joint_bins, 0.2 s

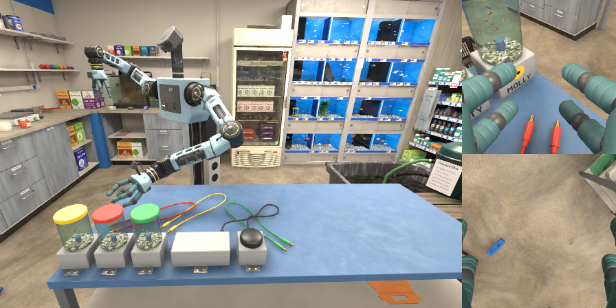R joints 8 110 21 118 -58 104 125, 336 -345 1282, 0 0 -100, 0 100 0, 112, tips 19 -66 131, 19 66 131, -19 66 131, -19 -66 131. L joints 12 62 -48 109 146 38 9, 556 304 979, 95 0 -31, 0 -100 0, 36, tips 19 26 131, 19 -26 131, -19 -27 131, -19 26 131. Torso joints 819. Base. Camera 764 1054 1411, -69 -63 -35, -68 73 1

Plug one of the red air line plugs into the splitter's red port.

128 128 128 128 128 128 128 255 128 128 128 128 128 128 128 128 128 128 128 128 123 125 139 109 99 94 149 82 128 128 128 128 128 128 128 128 128 128 128 128 128 128 128 128
